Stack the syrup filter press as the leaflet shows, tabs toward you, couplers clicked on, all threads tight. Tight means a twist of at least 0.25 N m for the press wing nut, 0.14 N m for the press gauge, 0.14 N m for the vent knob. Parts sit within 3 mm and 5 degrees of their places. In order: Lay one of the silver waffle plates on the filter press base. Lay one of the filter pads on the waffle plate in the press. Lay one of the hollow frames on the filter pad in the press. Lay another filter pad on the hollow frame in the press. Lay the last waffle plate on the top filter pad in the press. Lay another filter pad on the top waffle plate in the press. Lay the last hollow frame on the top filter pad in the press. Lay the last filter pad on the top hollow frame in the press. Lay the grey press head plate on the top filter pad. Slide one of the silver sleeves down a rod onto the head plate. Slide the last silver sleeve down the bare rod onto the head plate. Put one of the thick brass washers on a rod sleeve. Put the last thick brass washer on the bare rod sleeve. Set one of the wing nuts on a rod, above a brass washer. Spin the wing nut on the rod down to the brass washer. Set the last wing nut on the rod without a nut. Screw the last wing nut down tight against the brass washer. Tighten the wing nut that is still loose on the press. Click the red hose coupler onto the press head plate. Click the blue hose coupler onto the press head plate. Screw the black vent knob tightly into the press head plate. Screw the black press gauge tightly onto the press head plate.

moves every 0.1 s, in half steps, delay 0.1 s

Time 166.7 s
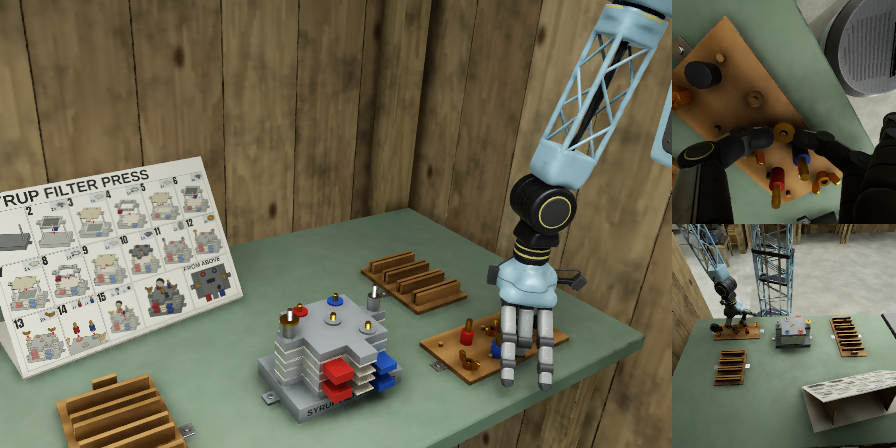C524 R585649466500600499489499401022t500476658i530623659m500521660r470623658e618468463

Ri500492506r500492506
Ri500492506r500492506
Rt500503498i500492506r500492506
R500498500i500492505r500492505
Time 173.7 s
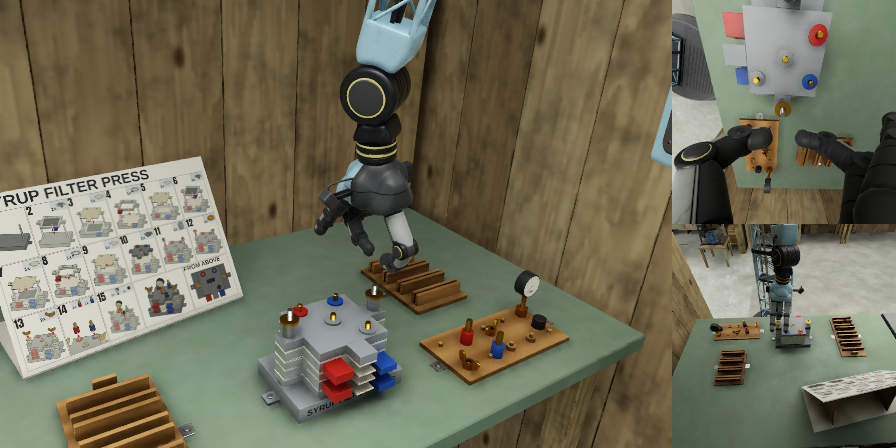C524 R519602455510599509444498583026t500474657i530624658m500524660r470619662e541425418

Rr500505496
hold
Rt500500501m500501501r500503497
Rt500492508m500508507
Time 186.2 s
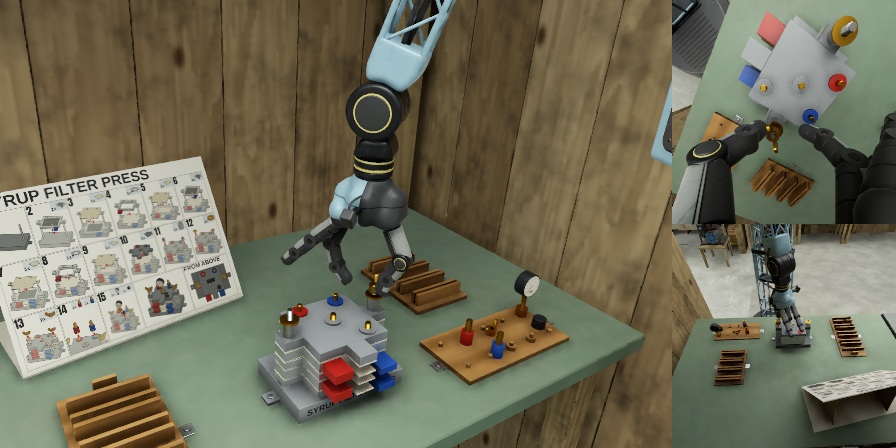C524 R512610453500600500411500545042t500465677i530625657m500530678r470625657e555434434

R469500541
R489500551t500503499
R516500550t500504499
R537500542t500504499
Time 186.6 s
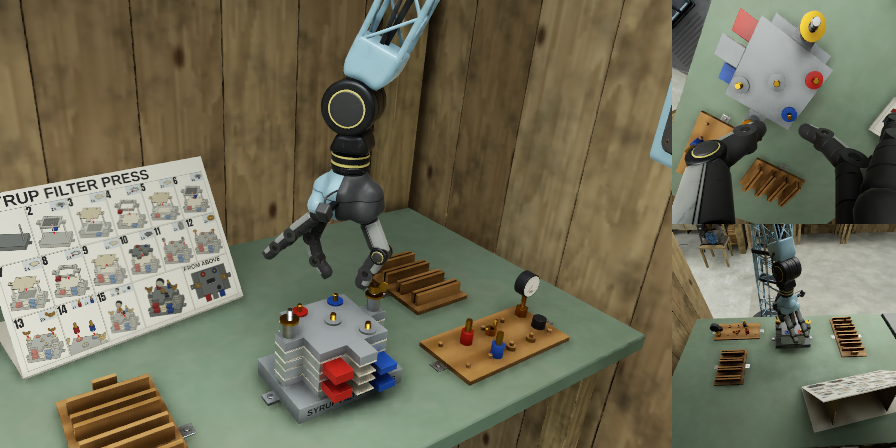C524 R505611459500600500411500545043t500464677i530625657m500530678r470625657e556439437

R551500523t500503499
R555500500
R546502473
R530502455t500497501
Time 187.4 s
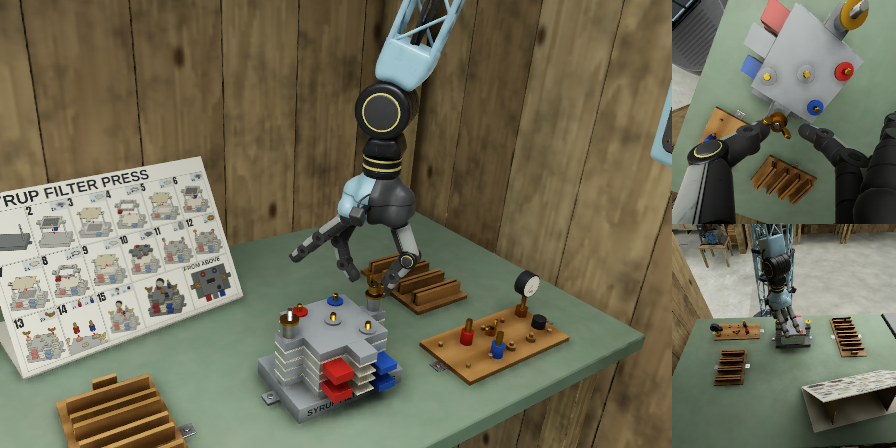C524 R516611455499600500411500545039t500468676i530625657m500530678r470625657e557434436

R451500509
R459502528
R476500545
R496500554t500504499
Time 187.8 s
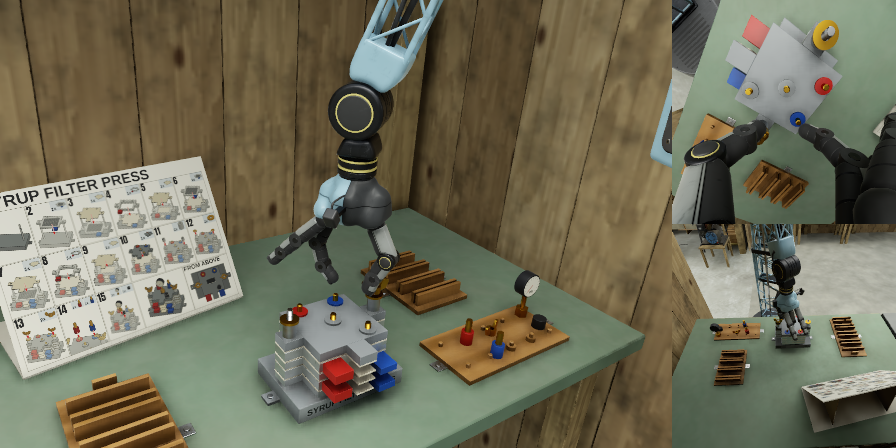C524 R507611455500600500411500545043t500463677i530625657m500530678r470625657e554437435

R524500550
R542500537t500504499
R553500512t500502500
R553500488
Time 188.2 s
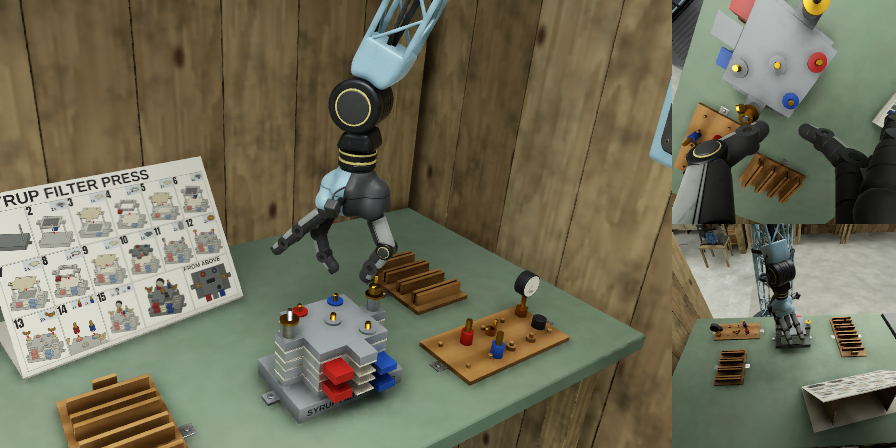C524 R509611464500600499411500545038t500469675i530625657m500530678r470625657e559439439

R540500466t500498501
R521500453
R496500450t500496501
R475500454t500495501e469496477
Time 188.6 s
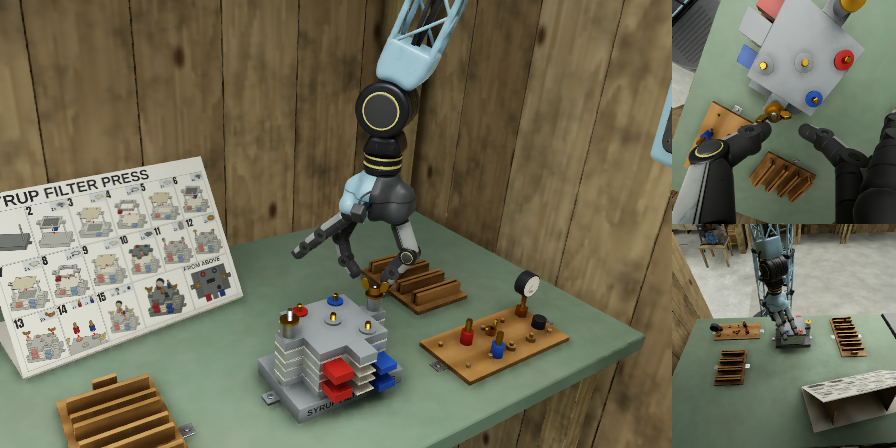C524 R518611459499600500411500545036t500471675i530625657m500530678r470625657e560435438

R458502471e473506485
R448500494e478514492
R450500518e493520503
R462500536
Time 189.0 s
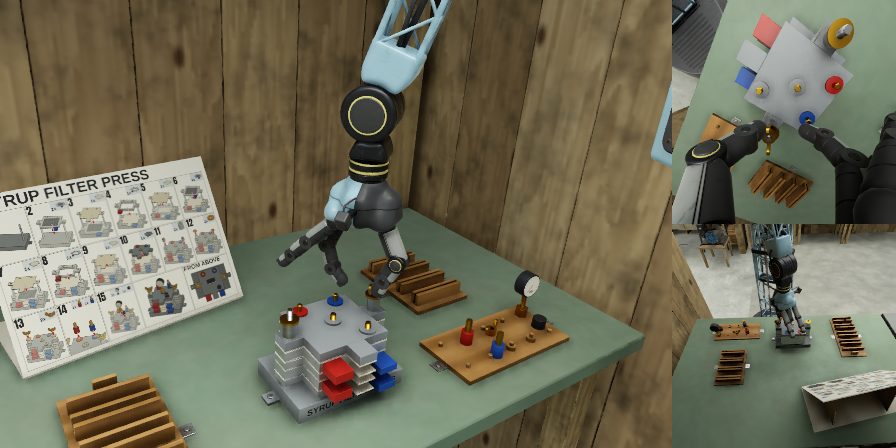C524 R509611453500600500411500545043t500464677i530625657m500530678r470625657e554437435

R485500550t500503499
R508500553t500504499
R533500545t500504499
R546500530t500503499
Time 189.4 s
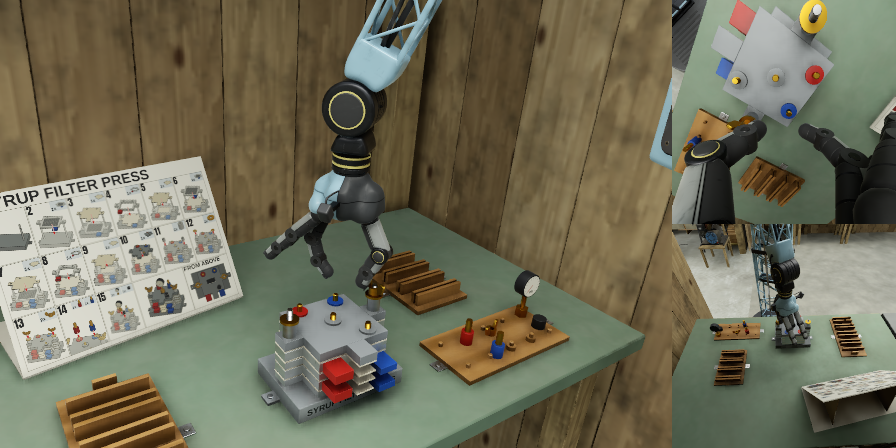C524 R506612461500600499411500545041t500465676i530625657m500530678r470625657e557440438

R553500502t500501500
R549500480
R533500459t500498501
R514502448t500496501
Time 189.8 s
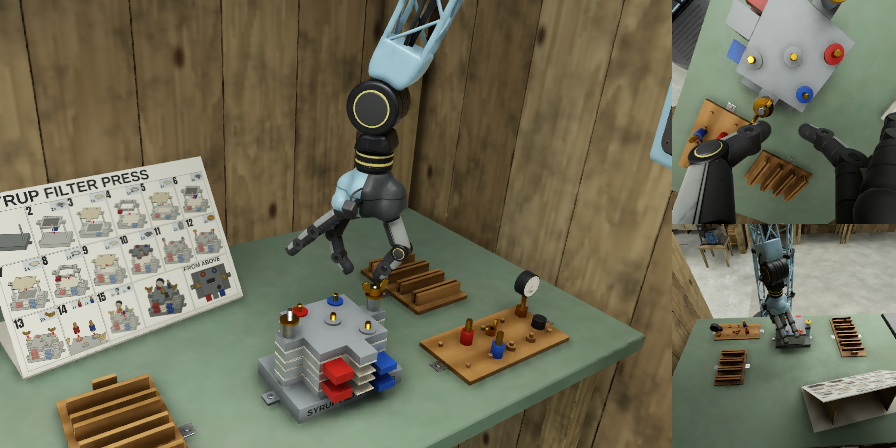C524 R516611463500600500411500545036t500471675i530625657m500530678r470625657e561437440

R489500451
R468500459t500496501
R451500481
R449498498t500499500
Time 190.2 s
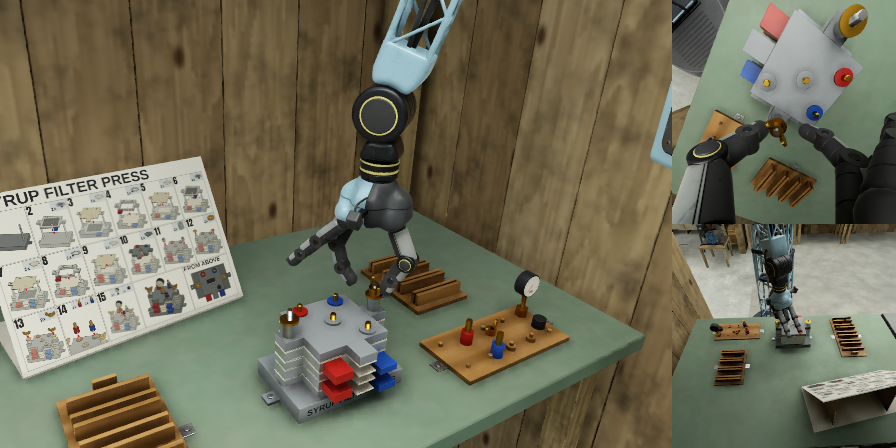C524 R515612453499600500411500545040t500467676i530625657m500530678r470625657e556435435

R468486502
R498470500m500499500
R529464503m500496500
R549468509
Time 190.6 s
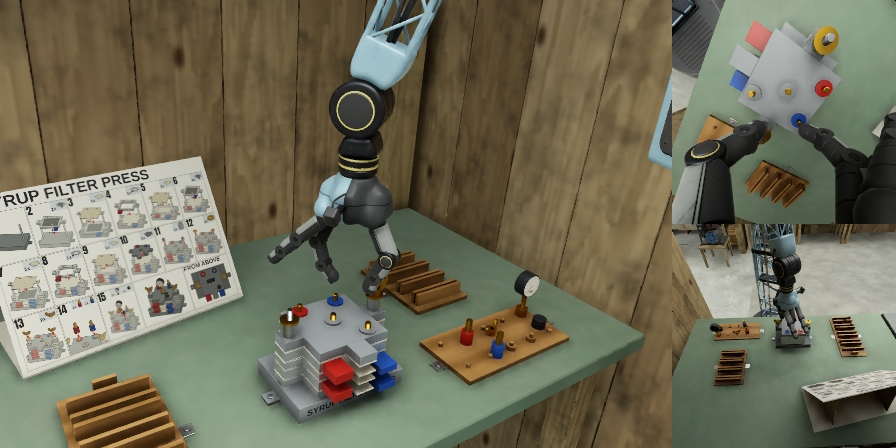C524 R509608453500600500411500545042t500465676i530625657m500530678r470625657e555432433

R549478513m500496501
R541486510m500496501
R521492504m500495500
Rt500508498i500498502m500490496r500498502
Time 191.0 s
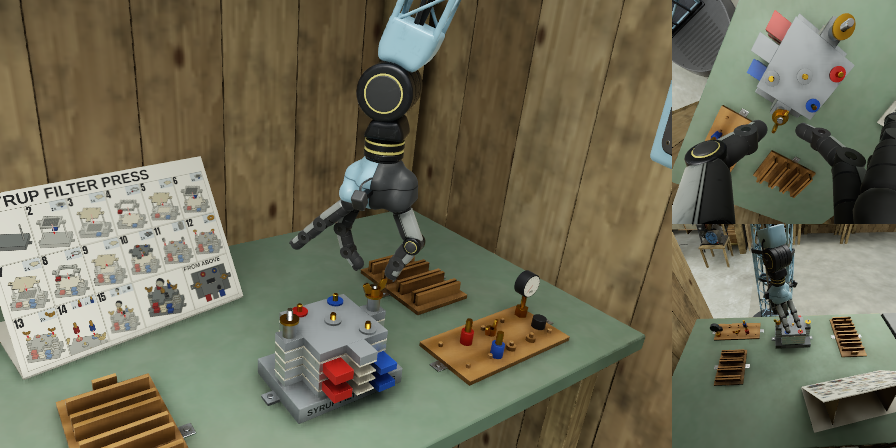C524 R518604455499600500411500545037t500465676i530625657m500525679r470625657e560428434

R502500500t500502500i500499500m500498500r500500501
Rt500504500
Rt500504501i500501499
R500500500m500501500
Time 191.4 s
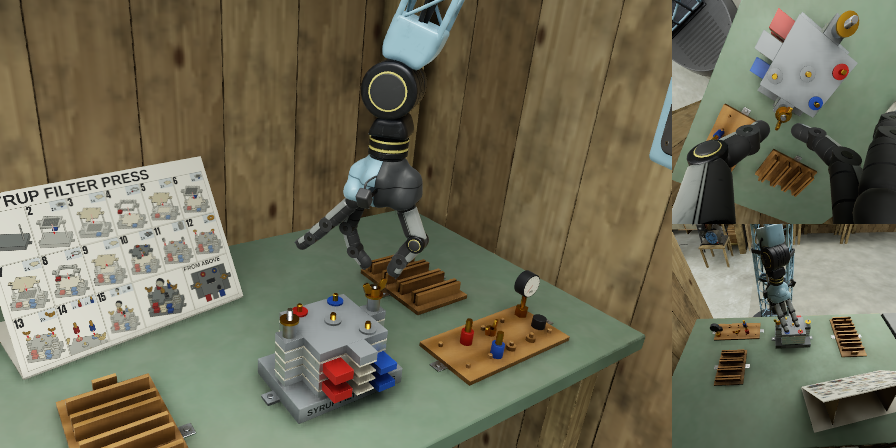C524 R519603455500600500411500545029t500469676i530621660m500521678r470625657e561427434

Rt500505500r500501499
R504500501500492500500t500504499i500503497m500494498r500501499
R515502505500478500500t500511496i500499501m500482493r500498502
R532504510500456500500t500502500i500502498m500501500r500501498
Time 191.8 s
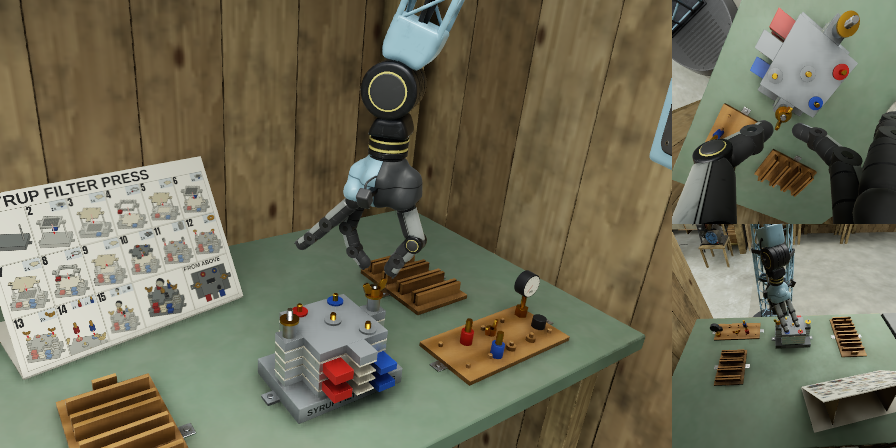C524 R519603455500600500410500543023t500474676i530622659m500520678r470623658e561427435

R550508517500430500500t500501500m500503501r500502498e560508537
R563508522500412500500t500498502i500504496m500509504r500504496e578512546
R568510524500404500500i500504496r500503497e584514545
R567510522500404500500t500500501i500503497r500503497e585514541
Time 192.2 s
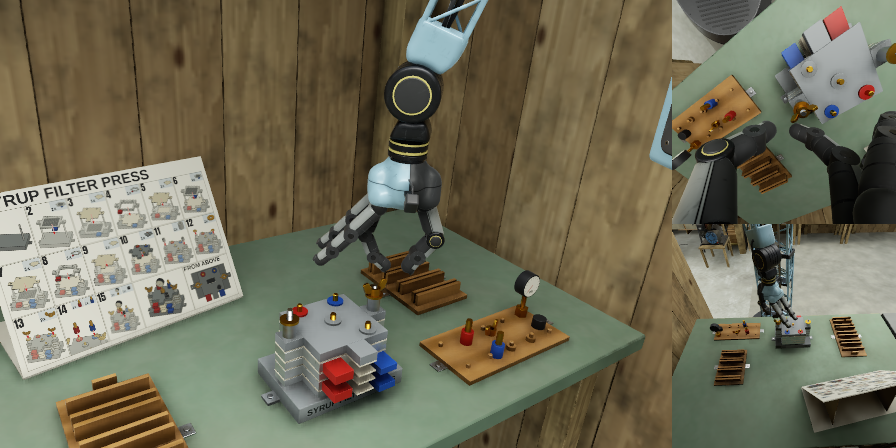C524 R528605458500600500400500496017t500477675i530621660m500518677r470621660e573429442

R565510522502406500500i500505496m500501500r500505496e587516538
R565508522502406500500t500501500e584514533
R565510520500410500500i500503497r500504496
R561508521500412500500r500501499
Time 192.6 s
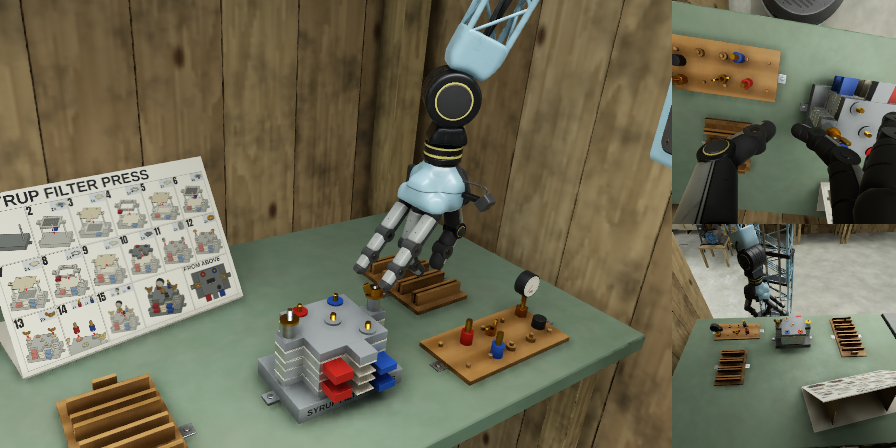C524 R542607463500600500427500431020t500477676i530624657m500520678r470624658e591432450

R559508521502416500500t500501500m500499500
R557508520502420500500
R554508518500422498500m500499500
R554508518500424498500t500501500
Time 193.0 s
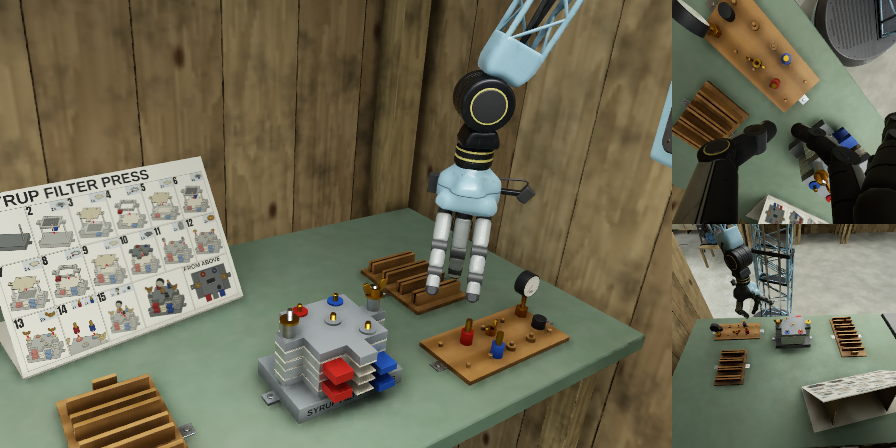C524 R557609468500600501489501401018t500478676i530625657m500519678r470625657e611437455

R552508518500428500500e571520511
R550508517498428500500e571520509
R550516517498428500500e565528508
R550532517500428500500e557538509
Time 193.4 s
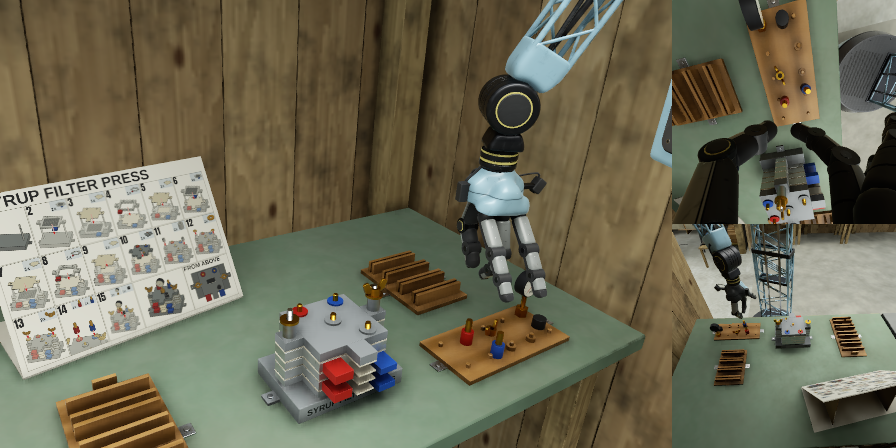C524 R568610472500600500543500410017t500479676i530625657m500519678r470625657e625441457

R546552516500434500500
R531574512500456500500
R515588505500478500500
R504574501
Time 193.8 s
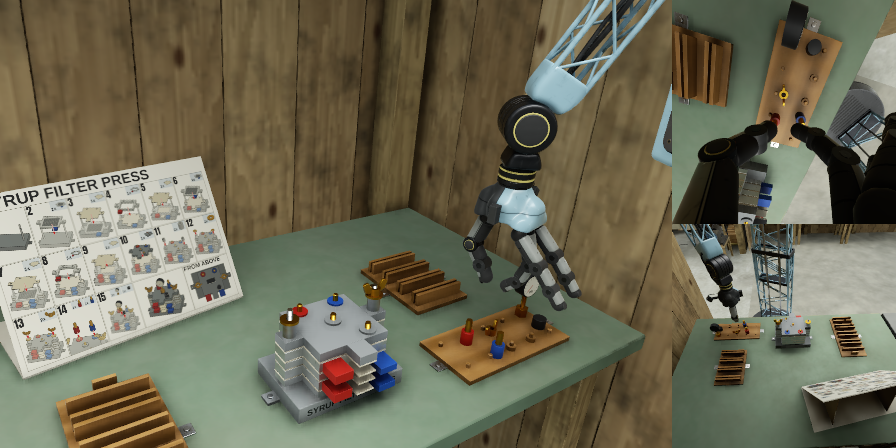C524 R576621474500600499574499433017t500479676i530625657m500519678r470625657e631451459

R500546500e489540508
R502520498
R502504500
hold
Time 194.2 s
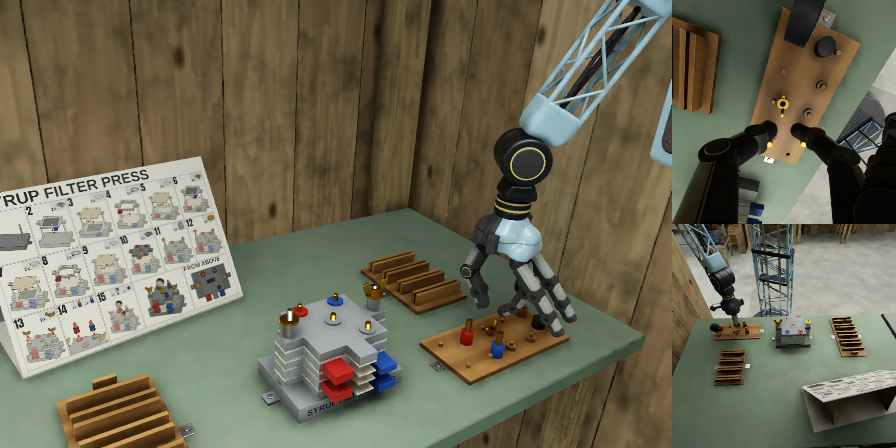C524 R576632474500600499577499436017t500479676i530625657m500519678r470625657e629460461

hold
hold
R500500500
hold
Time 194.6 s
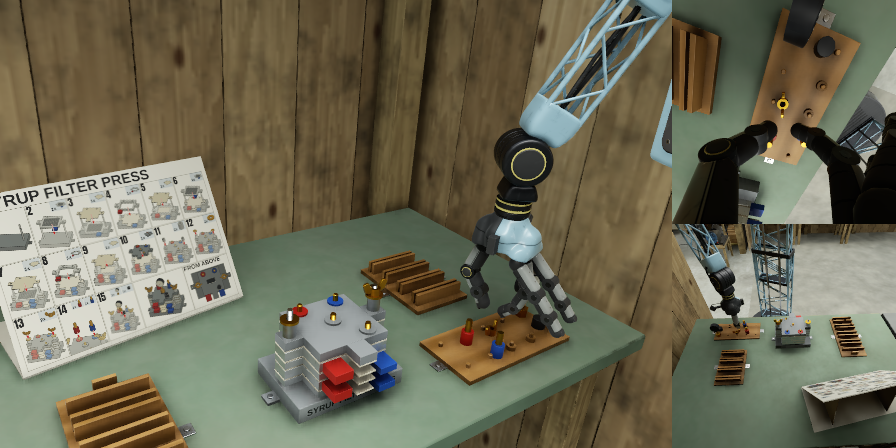C524 R576632474500600499576500435017t500479676i530625657m500519678r470625657e629460461

hold
R498512500
R498526500
R498542500
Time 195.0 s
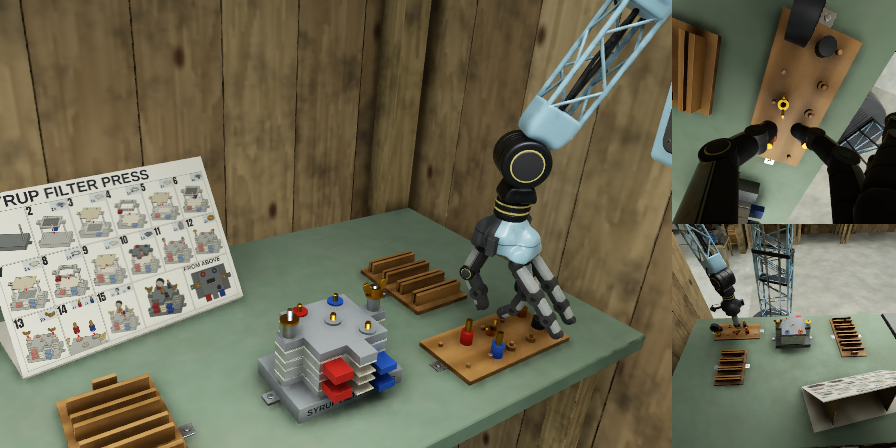C524 R576634474500600499576500436017t500479676i530625657m500519678r470625657e629461462

R500550502
R500544500
R500532500t500502500m500499500e494532503
R500518500t500505500m500495500
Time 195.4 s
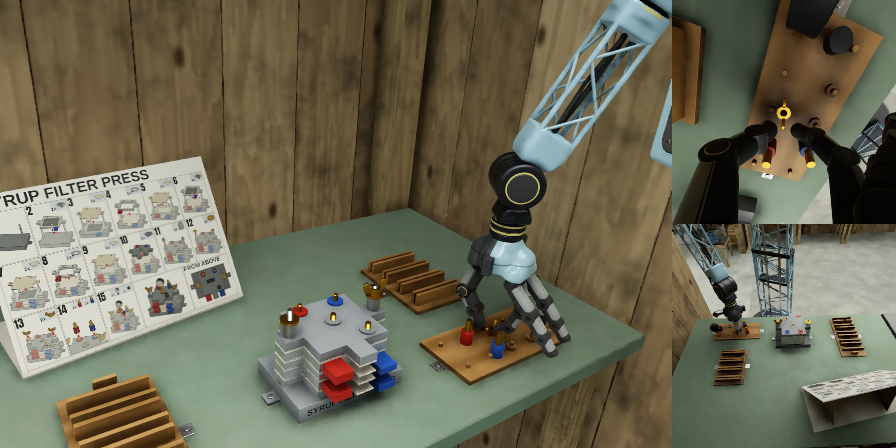C524 R576643475500600499576499436017t500479676i530625657m500519678r470625657e626469463

hold
R500500500t500505500m500495500
Rt500505500m500495500
Rt500505500m500495500
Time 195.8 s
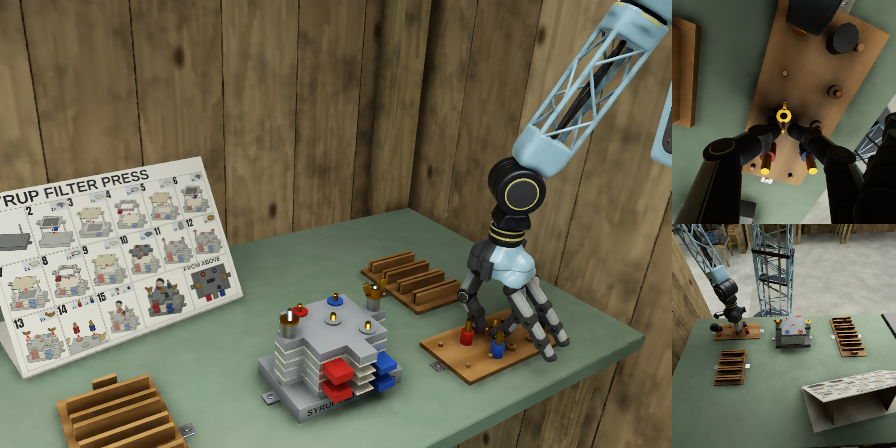C524 R576645475500600499576500435007t500484676i530625657m500514678r470625657e626471463

Rt500505500m500495500
Rt500504498i500499501m500493497r500499501
Rt500513493i500494505m500478489r500495504
R500498500t500522488i500493506m500465479r500493506
